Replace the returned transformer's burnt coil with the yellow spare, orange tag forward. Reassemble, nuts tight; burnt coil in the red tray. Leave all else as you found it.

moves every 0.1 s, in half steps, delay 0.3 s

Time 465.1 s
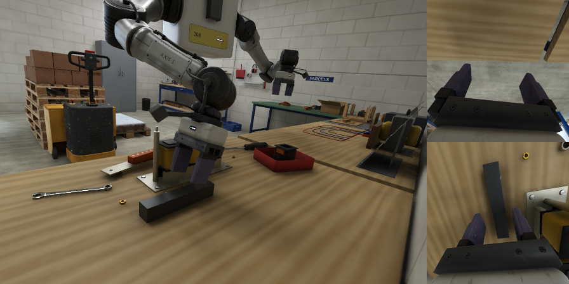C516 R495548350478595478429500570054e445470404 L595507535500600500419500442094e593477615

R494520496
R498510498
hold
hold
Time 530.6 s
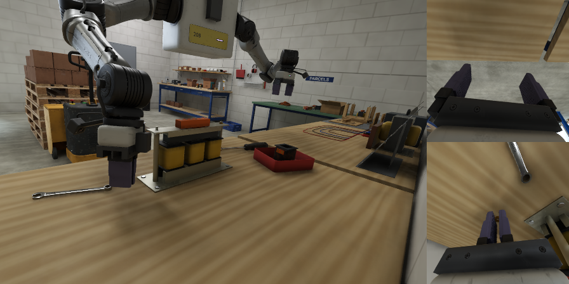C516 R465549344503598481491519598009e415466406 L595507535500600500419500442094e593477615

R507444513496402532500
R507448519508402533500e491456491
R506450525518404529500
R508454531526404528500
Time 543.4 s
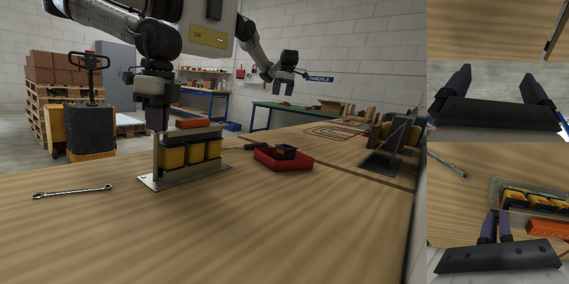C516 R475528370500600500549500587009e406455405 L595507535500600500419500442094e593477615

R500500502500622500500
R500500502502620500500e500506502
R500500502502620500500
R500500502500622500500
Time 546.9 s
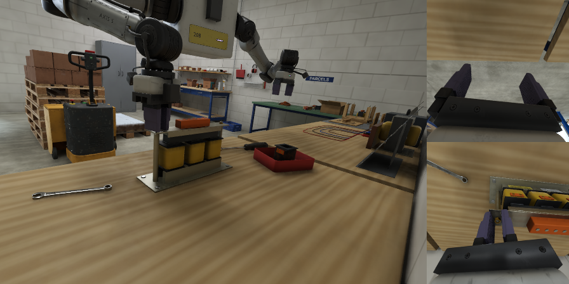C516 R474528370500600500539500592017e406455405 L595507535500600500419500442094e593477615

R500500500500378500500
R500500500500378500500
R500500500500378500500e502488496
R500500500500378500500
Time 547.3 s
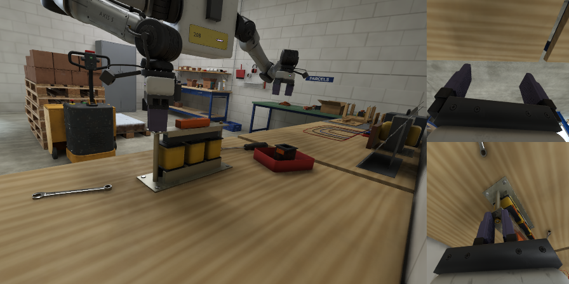C516 R475528370500600500465500594017e406453405 L595507535500600500419500442094e593477615

R500500500500378500500
R500500500500378500500
R500500500500380500500
R500500500500406500483
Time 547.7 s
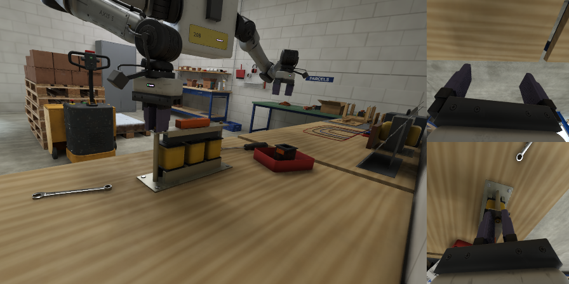C516 R475528370500600500403500522017e407452404 L595507535500600500419500442094e593477615

R500500500500450500500
hold
hold
hold
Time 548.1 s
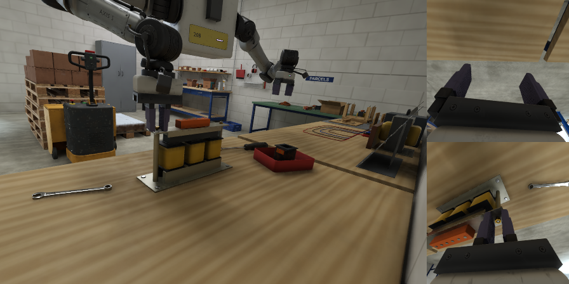C516 R474528370500600500416500445017e407451404 L595507535500600500419500442094e593477615

hold
R500500500500526500500e502494498
R500500500500572500500
R500500500500608500500
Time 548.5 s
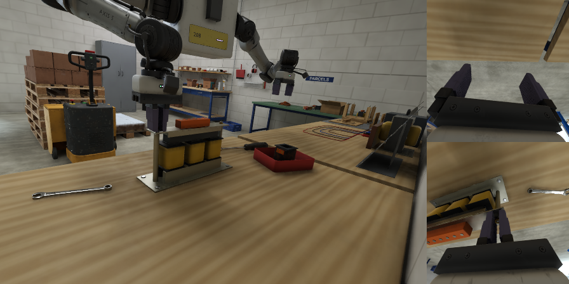C516 R474528370500600500420500439009e407451404 L595507535500600500419500442094e593477615

R500500500500620500500
R500500500500622500500
R500500500500622500500e500502500
R500500500500622500500
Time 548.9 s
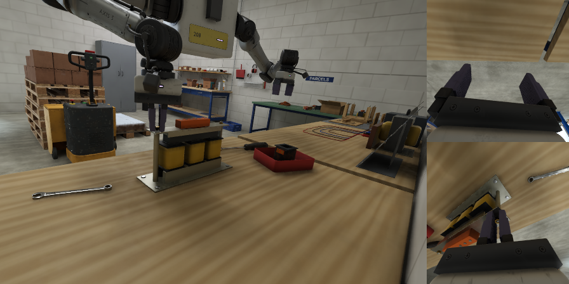C516 R474528370500600500402500479009e407451404 L595507535500600500419500442094e593477615

R500500500500622500500
R500500500500622500500
R500500500500620500500
R500500500500620500500e500500500
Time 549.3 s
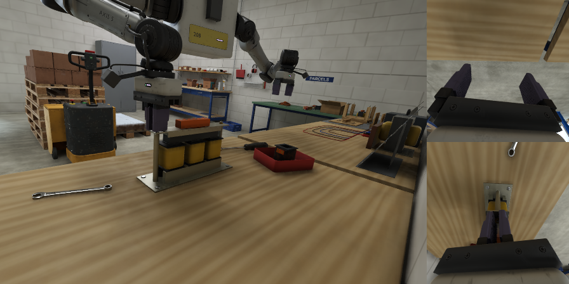C516 R474528370500600500421500562009e407452404 L595507535500600500419500442094e593477615

R500500500500622500500
R500500500500622500500
R500500500500622500500
R500500500500620500500
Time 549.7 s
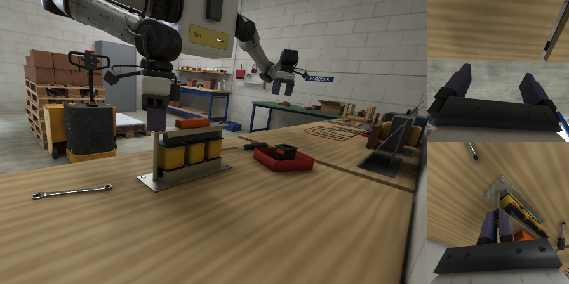C516 R474528370500600500497500600009e406454405 L595507535500600500419500442094e593477615

R500500500500620500500
R500500500500622500500e502504500
R500500500500622500500
R500500500500622500500
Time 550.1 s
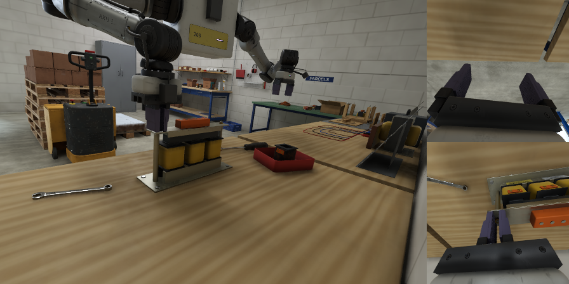C516 R474528370500600500574500567009e406456406 L595507535500600500419500442094e593477615

R500500500500622500500
R500500500500622500500e500506502
R500500500500624500500
R500500500500622500500
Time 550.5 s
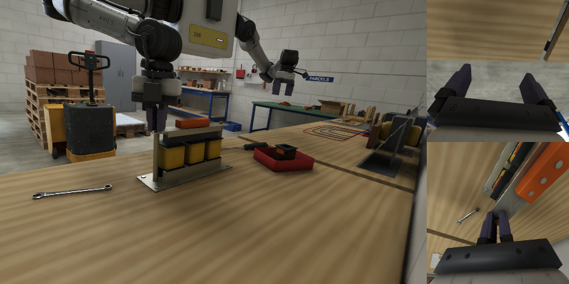C516 R474528370500600500599500486009e406457406 L595507535500600500419500442094e593477615

R500500500500622500500
R500502500500596500500e502504500
R500502500500550500500
hold
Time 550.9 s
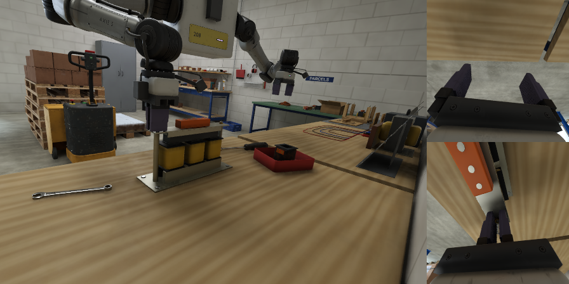C516 R474528370500600500553500415009e405459407 L595507535500600500419500442094e593477615

hold
R500502500500500500510
R500502500500500500508
hold
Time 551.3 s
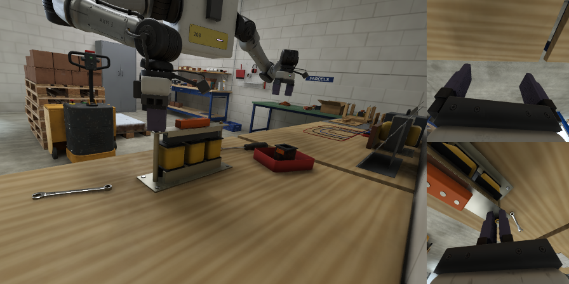C516 R474528370500600500512500401009e405459407 L595507535500600500419500442094e593477615

hold
R500502498500492500500
R500500500500452500500
R500500500500406500500
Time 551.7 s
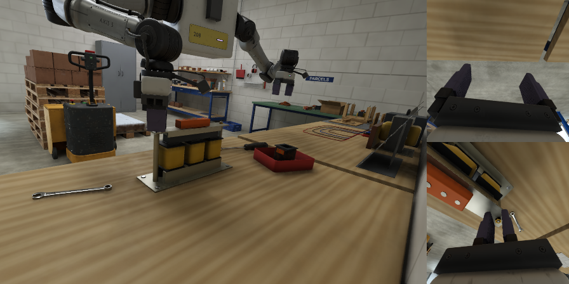C516 R474528370500600500512500401019e405459407 L595507535500600500419500442094e593477615

R502500500500384500500
R500500500500378500500
R500500500500378500500e502488494
R498500500500378500500
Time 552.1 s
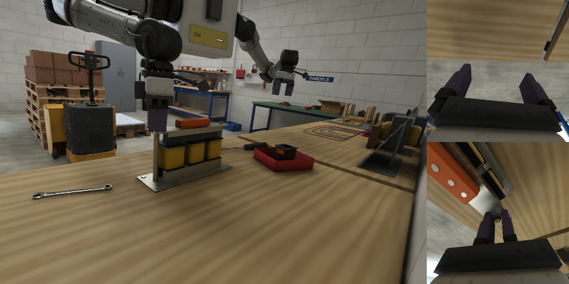C516 R474528370500600500543500410017e405459407 L595507535500600500419500442094e593477615

R500500500500378500500
R500500502500378500500
R500500500500378500500e502490496
R500500498500380500500
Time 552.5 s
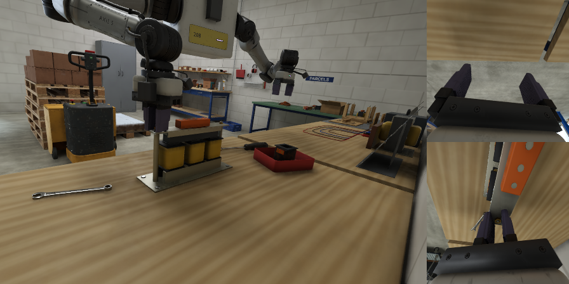C516 R474528370500600500597500475017e406457406 L595507535500600500419500442094e593477615

R500500498500380500500
R502500500500378500500
R500500502500378500500e502490496
R500500500500378500500
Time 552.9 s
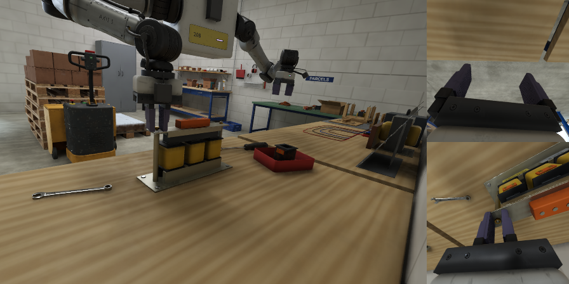C516 R474528370500600500587500549017e406455406 L595507535500600500419500442094e593477615

R500500500500380500500
R500500500500380500500
R500500500500378500500e502490496
R500500500500378500500
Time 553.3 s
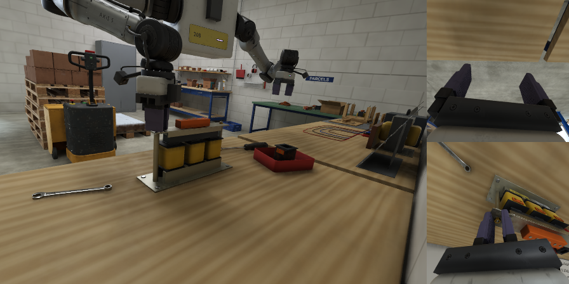C516 R474528370500600500507500600017e406454405 L595507535500600500419500442094e593477615

R500500500500378500500
R500500502500378500500
R500500500500380500500
R500500498500380500500e504492496
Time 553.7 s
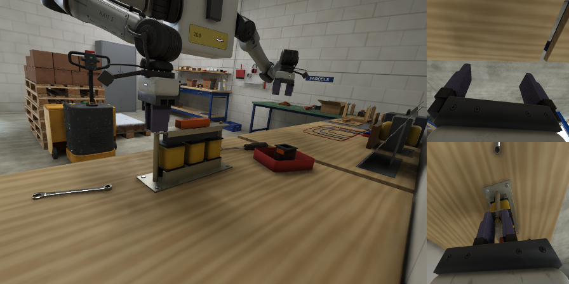C516 R474528370500600500428500570017e407452404 L595507535500600500419500442094e593477615

R500500498500380500500
R500498500500386500483
R500500502500426500500
hold
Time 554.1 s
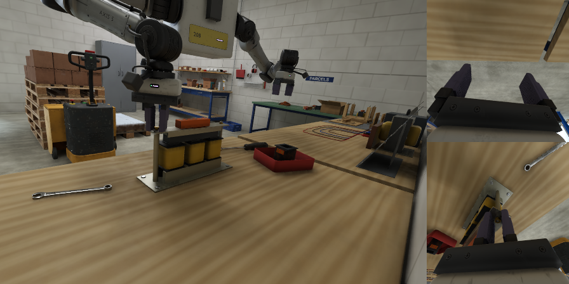C516 R474528370500600500400500490017e407452404 L595507535500600500419500442094e593477615

hold
hold
hold
R500500500500508500500
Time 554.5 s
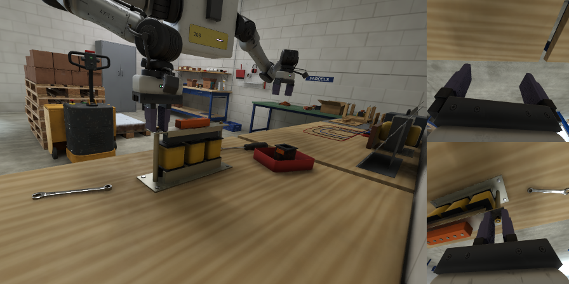C516 R474528370500600500420500440014e407451404 L595507535500600500419500442094e593477615

R500500500500548500500
R500500500500592500500e500500500
R500500500500616500500
R500500500500622500500
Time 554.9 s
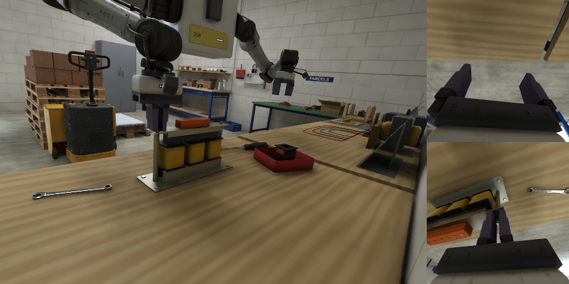C516 R474528370500600500419500442009e407451404 L595507535500600500419500442094e593477615

R500500500500622500500
R500500500500622500500e500502500
R500500500500622500500
R500500500500620500500
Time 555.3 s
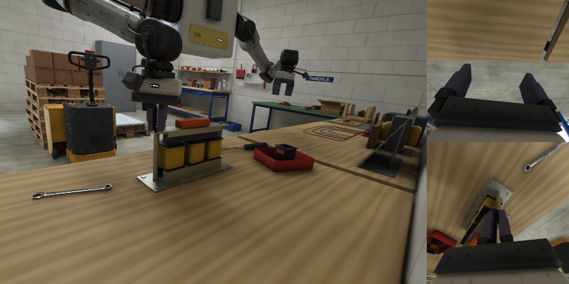C516 R474528370500600500401500512009e407452404 L595507535500600500419500442094e593477615

R500500500500620500500
R500500500500622500500
R500500500500622500500e500506502
R500500500500622500500
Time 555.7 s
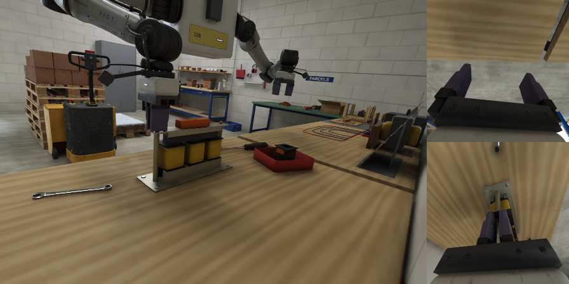C516 R474528370500600500437500578009e406453405 L595507535500600500419500442094e593477615

R500500500500622500500
R500500500500622500500e502506500
R500500500500622500500
R500500502500620500500
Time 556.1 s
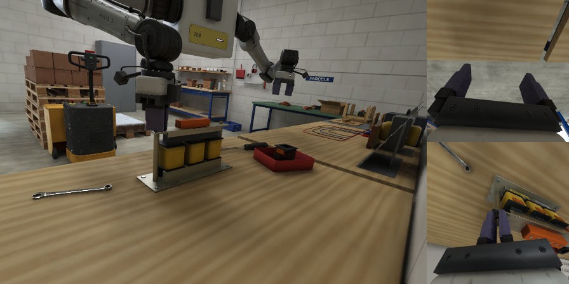C516 R474528370500600500529500596009e406455405 L595507535500600500419500442094e593477615

R500500502500620500500
R500500502500620500500e500506502
R500500502500622500500
R500500502500622500500
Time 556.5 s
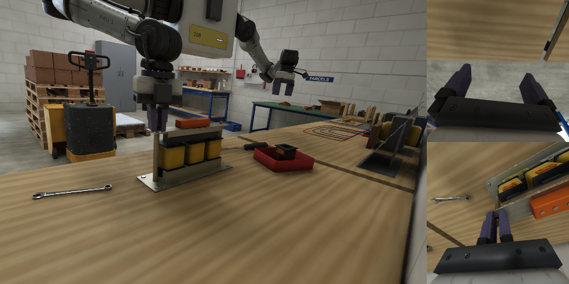C516 R474528370500600500592500539009e406456406 L595507535500600500419500442094e593477615

R500500502500622500500e498504502
R500500500500622500500
R500500500500622500500
R500502500500612500500
